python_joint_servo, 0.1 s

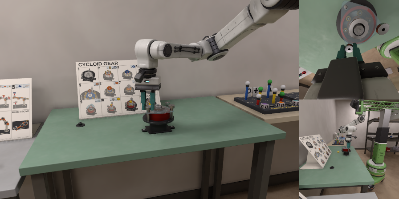R joints 1 62 -102 121 60 -95 146, 561 365 118, 0 0 -100, -40 -91 0, 25. Torso joints 536. Base. Camera -262 557 389, 93 -23 -28, -24 -97 -1
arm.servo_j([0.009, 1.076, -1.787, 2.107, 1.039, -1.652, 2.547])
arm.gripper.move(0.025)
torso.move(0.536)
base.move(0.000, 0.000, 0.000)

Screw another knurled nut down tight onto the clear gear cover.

arm.servo_j([0.006, 1.090, -1.793, 2.107, 1.049, -1.640, 2.490])
arm.gripper.move(0.040)
